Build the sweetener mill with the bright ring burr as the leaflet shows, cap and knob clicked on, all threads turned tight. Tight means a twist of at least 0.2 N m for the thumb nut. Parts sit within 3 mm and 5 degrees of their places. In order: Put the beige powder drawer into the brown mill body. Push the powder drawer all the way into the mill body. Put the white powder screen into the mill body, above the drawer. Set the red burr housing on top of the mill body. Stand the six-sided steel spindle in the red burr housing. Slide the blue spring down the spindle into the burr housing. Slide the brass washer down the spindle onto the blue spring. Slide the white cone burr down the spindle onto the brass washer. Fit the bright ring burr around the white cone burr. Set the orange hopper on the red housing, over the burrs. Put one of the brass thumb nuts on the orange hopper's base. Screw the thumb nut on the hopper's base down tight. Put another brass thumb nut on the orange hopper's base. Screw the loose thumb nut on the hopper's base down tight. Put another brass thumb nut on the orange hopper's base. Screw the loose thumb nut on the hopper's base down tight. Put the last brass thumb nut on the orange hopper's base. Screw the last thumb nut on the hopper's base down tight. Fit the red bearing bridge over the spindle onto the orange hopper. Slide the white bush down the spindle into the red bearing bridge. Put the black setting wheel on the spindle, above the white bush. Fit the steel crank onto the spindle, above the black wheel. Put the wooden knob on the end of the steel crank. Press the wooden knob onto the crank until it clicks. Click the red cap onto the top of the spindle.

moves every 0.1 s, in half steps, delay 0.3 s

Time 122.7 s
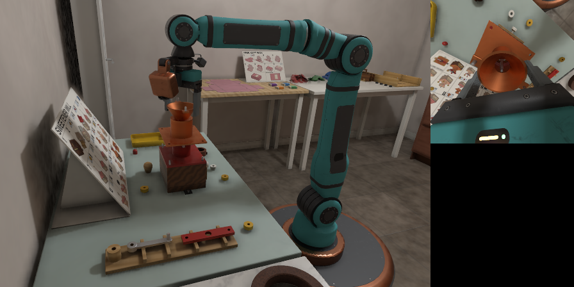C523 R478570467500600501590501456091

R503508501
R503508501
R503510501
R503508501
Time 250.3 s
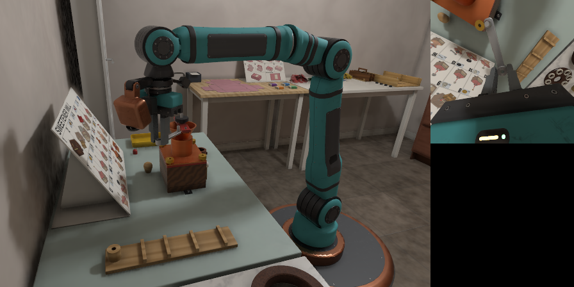C523 R469574425500600499590500456021

R530466633502436500500
R527488620502442500500
R523506598502452500500
R515524566502468500500
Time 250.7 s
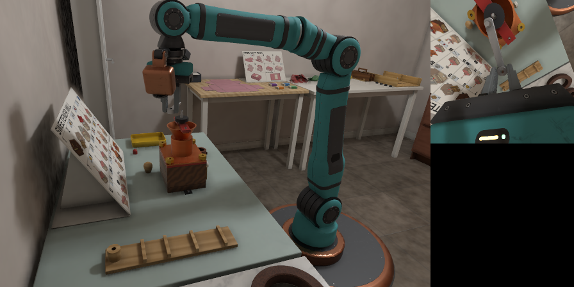C523 R474561446500600500600500491021

R510534538502482500500
R504526517
hold
hold
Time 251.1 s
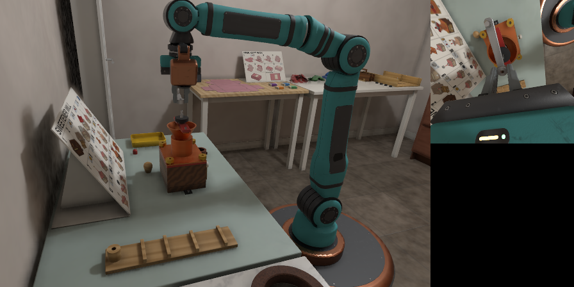C523 R478561465500600500598500522021

hold
hold
hold
R504498499
hold
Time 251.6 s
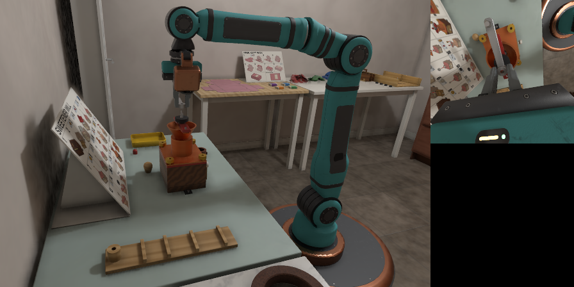C523 R478565467500600500597500525021

hold
hold
hold
R502498500
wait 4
R502502500
R500506500498500501500
R500510498
R500510498
R502510500
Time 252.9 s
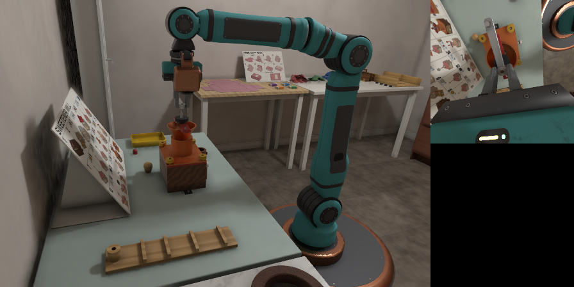C523 R478565467500600500597500525021

R502510500
R502510500
R502512500
R502512500
